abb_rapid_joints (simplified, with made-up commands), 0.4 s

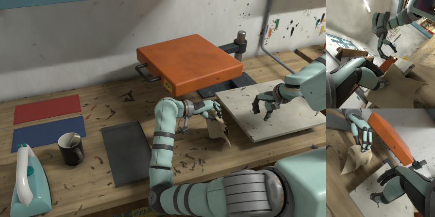R joints 134 54 -97 131 -126 81 -102, 417 -31 153, 0 -1 -100, 98 17 0, 32, tips 13 17 105, 18 61 105, 3 62 105. L joints 44 35 -3 103 136 -92 -19, 482 106 130, 0 -65 -76, 0 76 -65, 3, tips 13 -30 105, 18 -46 106, 3 -45 105. Torso joints 185. Camera -271 556 832, 75 -24 -61, -32 -95 -1
T_ROB_R: MoveAbsJ [134.1,53.5,-97.2,131.2,-126.3,80.9,-101.9], v10, fine, tool0;
T_ROB_R: g_MoveTo 31.9;
T_ROB_R: Set_thumb [13.0,17.0,104.7];
T_ROB_R: Set_index [18.0,61.3,105.1];
T_ROB_R: Set_middle [3.4,61.8,105.4];
T_ROB_L: MoveAbsJ [43.6,35.4,-3.1,102.8,135.6,-92.4,-19.0], v10, fine, tool0;
T_ROB_L: g_MoveTo 3.3;
T_ROB_L: Set_thumb [12.8,-29.8,104.9];
T_ROB_L: Set_index [18.0,-46.2,105.9];
T_ROB_L: Set_middle [3.5,-45.3,105.4];
Set_torso [185.0];

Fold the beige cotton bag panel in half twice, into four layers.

T_ROB_R: g_MoveTo 31.6;
T_ROB_R: Set_thumb [13.1,17.0,104.8];
T_ROB_R: Set_index [17.9,61.2,105.3];
T_ROB_R: Set_middle [3.4,61.0,105.4];
T_ROB_L: MoveAbsJ [37.2,38.3,0.5,98.1,143.5,-98.1,-26.4], v200, fine, tool0;
T_ROB_L: g_MoveTo 0.0;
T_ROB_L: Set_thumb [12.9,-33.3,104.3];
T_ROB_L: Set_index [17.8,-44.0,105.2];
T_ROB_L: Set_middle [3.6,-43.5,104.7];
